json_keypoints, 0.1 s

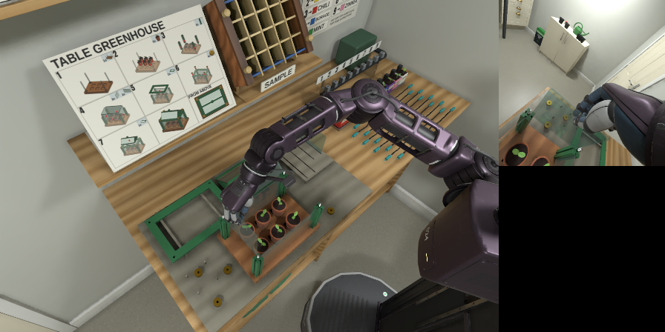R 565 93 259, -3 9 -100, 47 88 7, 0, tips 13 35 104, 20 45 105, 6 45 105, -8 35 49, -17 32 48. Base. Camera 433 410 926, 20 -57 -80, -94 -35 2
{"arm": {"points": [568.7, 82.1, 378.6, 560.5, 84.3, 258.5, 569.9, 101.9, 259.8], "thumb": [13.1, 34.6, 103.8], "index": [19.7, 45.3, 105.2], "middle": [5.8, 45.0, 104.6], "ring": [-8.0, 34.6, 48.7], "little": [-16.8, 31.8, 47.6]}, "base": [0.0, 0.0, 0.000]}

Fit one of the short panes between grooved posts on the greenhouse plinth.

{"arm": {"points": [568.3, 80.9, 375.0, 559.7, 83.8, 254.9, 569.1, 101.4, 256.4], "thumb": [14.9, 50.7, 97.0], "index": [18.3, 38.2, 101.5], "middle": [4.4, 37.9, 100.7], "ring": [-8.1, 34.8, 48.3], "little": [-16.2, 31.8, 47.9]}, "base": [0.1, 0.1, 0.000]}
